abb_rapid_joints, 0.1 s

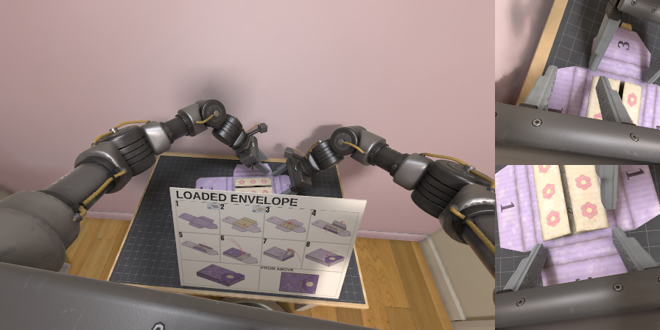R joints 62 18 -81 66 -58 10 -150, 544 -33 17, -12 62 -78, 98 19 0, 86. L joints 61 15 -69 62 -60 -4 -135, 608 20 45, 7 -60 -80, -98 -19 5, 52. Torso joints 784. Base. Camera 122 11 672, 60 9 -80, 15 -99 0
T_ROB_R: MoveAbsJ [62.0,18.5,-81.2,66.4,-58.0,9.9,-150.2], vmax, fine, tool0;
T_ROB_R: g_MoveTo 86.0;
T_ROB_L: MoveAbsJ [60.9,14.8,-68.8,61.8,-60.4,-3.5,-135.4], vmax, fine, tool0;
T_ROB_L: g_MoveTo 52.1;
Set_torso [784.4];
Set_base [0.0,0.0,0.0];

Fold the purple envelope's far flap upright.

T_ROB_R: MoveAbsJ [61.4,18.3,-81.7,66.1,-57.7,9.1,-150.5], vmax, fine, tool0;
T_ROB_R: g_MoveTo 86.2;
T_ROB_L: MoveAbsJ [60.9,14.8,-68.8,61.7,-60.5,-3.5,-135.3], vmax, fine, tool0;
Set_base [0.1,0.0,0.0];
